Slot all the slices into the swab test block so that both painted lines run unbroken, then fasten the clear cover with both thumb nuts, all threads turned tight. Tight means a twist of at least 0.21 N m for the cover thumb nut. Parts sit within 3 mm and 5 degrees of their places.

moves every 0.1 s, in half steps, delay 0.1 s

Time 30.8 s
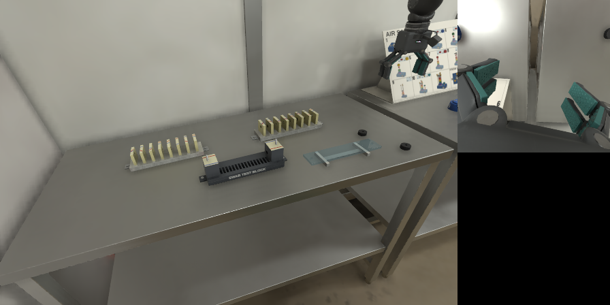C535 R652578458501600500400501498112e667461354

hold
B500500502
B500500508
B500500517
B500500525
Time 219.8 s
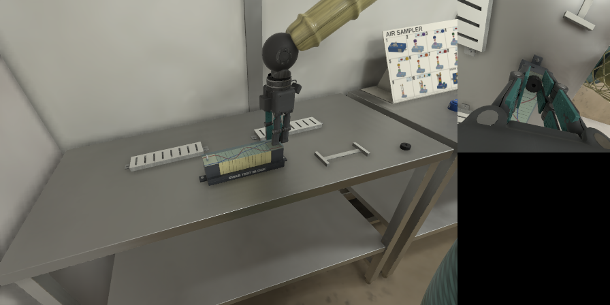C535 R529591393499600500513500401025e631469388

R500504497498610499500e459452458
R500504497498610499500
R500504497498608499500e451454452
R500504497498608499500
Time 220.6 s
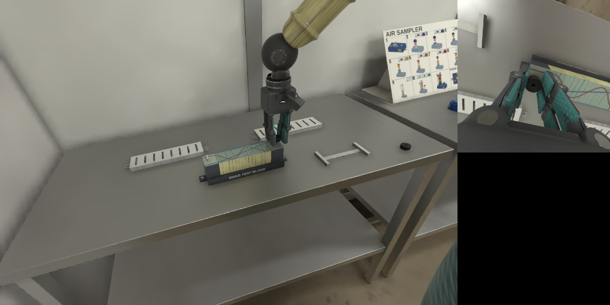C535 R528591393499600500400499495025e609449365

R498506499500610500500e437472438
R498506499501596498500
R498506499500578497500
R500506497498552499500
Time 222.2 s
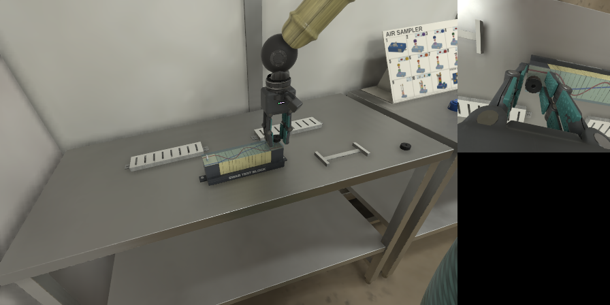C535 R528592393500600500404500474035e614452370

R502498501500392500500e553550556
R500498500498394499500
R499500502498394499500e543554549
R499500502500392500500
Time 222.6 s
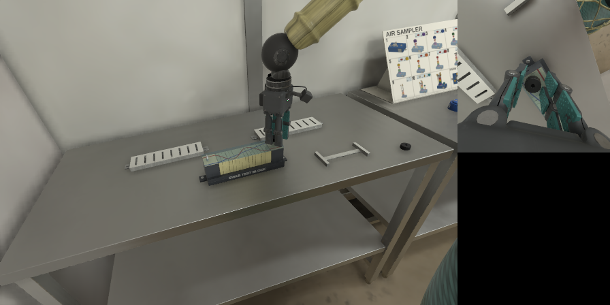C535 R529591393500600500464500407035e628466385

R500500500500392500500e538550539
R500500500500392500500
R499500502499392502500e530550533
R499500502500392500500
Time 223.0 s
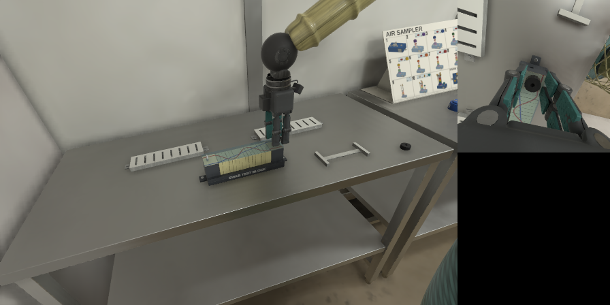C535 R529591393500600500544500410035e635476393

R500500500500394500500e522546527
R498500499500394500500
R499500502500396500500e517542521
R497500500500398500500
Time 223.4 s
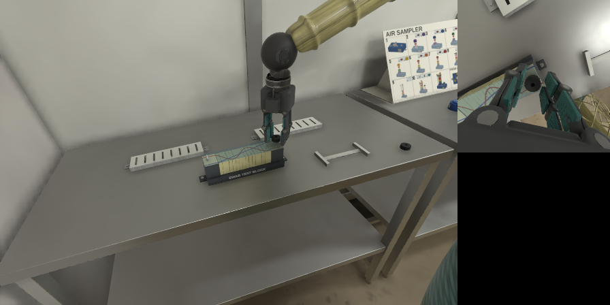C535 R529591393500600500592500462035e638483397

R498500499500398500500e512538517
R498498499500410500500
R498500499500428500500e509526512
R498500499500456500500
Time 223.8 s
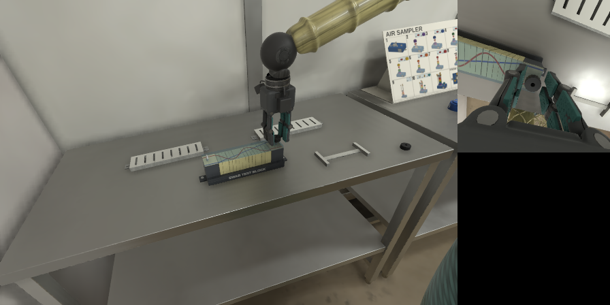C535 R528591394500600500591500541035e641493401

R500500500500484500500
hold
hold
R498500499500518500465
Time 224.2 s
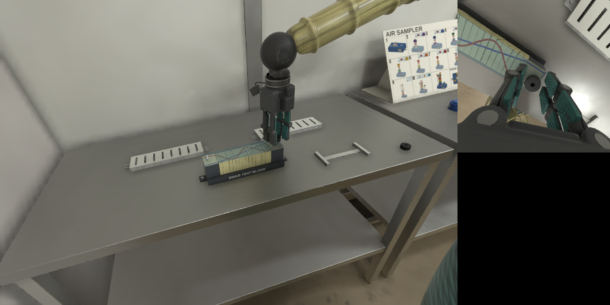C535 R528591394500600500585500553035e642493401

R500500500500542500500
R501500498500568500500e495480491
R502500501500590500500
R502500501500602500500e489466484
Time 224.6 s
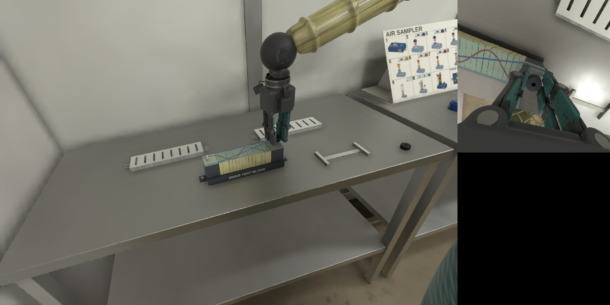C535 R528591393500600500597500525025e641490400

R503500500500604500500
R503500500500604500500e485460481
R503500500501606498500e482460478
R503500500501608498500
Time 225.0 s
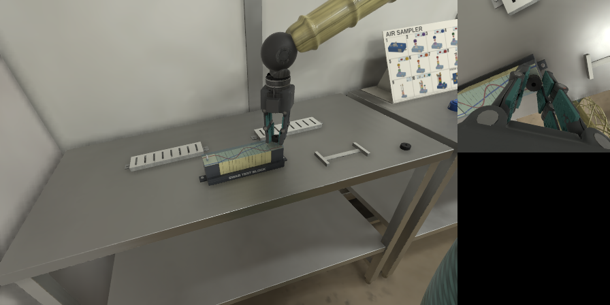C535 R528591393499600500581500441025e637480395

R503500500500608497500e476452472
R502500497500608497500
R502500497500608500500e470450467
R502500497500608497500
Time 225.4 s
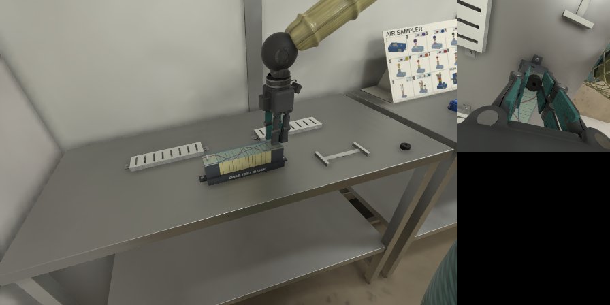C535 R528591393499600500511500401025e631469388

R502500497498608499500e462452461
R501502496498608499500
R501502496500606497500e454452452
R501502496500606497500
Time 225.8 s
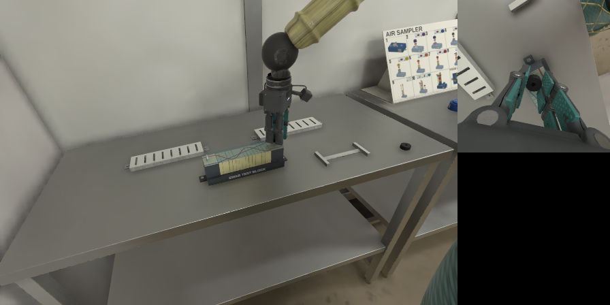C535 R528591393499600500442499418025e625461381

R501502496498608499500e448454447
R498502496498608499500
R498502496498608499500e440462441
R498502496498608499500
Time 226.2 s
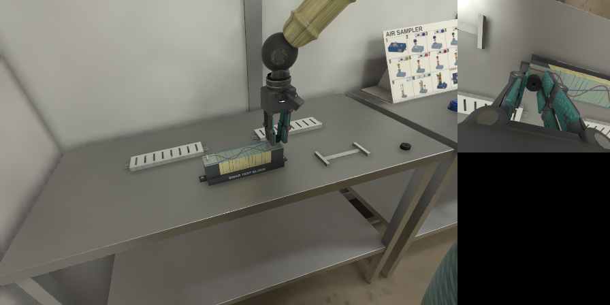C535 R528591393499600500400499497024e610449366

R498502496498608499500e438470437
R498502496501608498500e437476438
R498502496501606498500
R497502498498606499500
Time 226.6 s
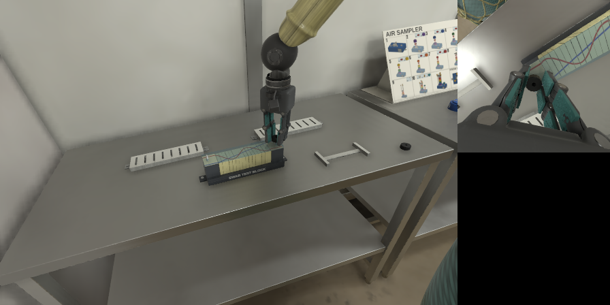C535 R528591393499600500423499564024e601444355

R497504498498606499500e434490438
R498504499498594499500e460496464
R498502499500574497500e489502494
R498502499498544499500
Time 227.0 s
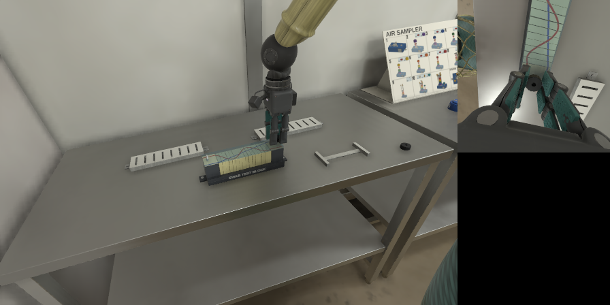C535 R528591393500600501497499600024e589442344

Re502502507
R497502498500502500500
hold
R497502498500498500510
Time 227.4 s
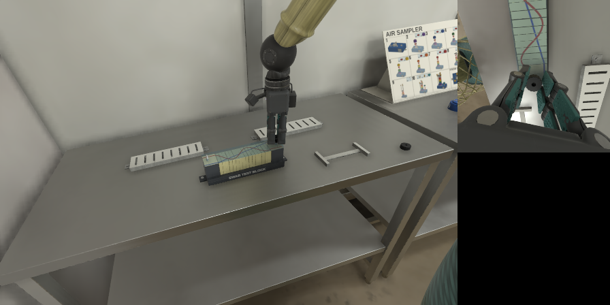C535 R528591393500600501510499599024e589442344

R498502499500484500500
R498502499500466500500e525506527
R501500498499436502500
R501500498499408502500
